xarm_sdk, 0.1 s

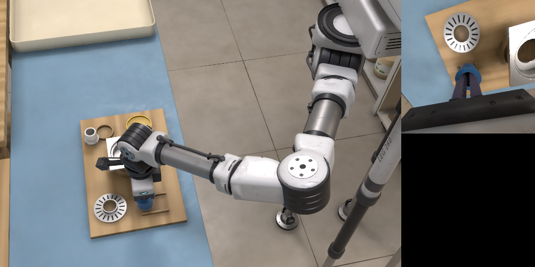R 706 109 65, 0 0 -100, 0 -100 0, 9. Base. Camera 705 743 1156, -12 -59 -80, -98 18 2
arm.set_servo_cartesian([706.2, 109.2, 64.6, 180.0, 0.0, -0.1])
arm.set_gripper_position(70)
base.move(0.0, 0.0, 0.0)

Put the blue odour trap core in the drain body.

arm.set_servo_cartesian([706.9, 102.5, 98.5, 180.0, 0.0, 0.0])
arm.set_gripper_position(85)
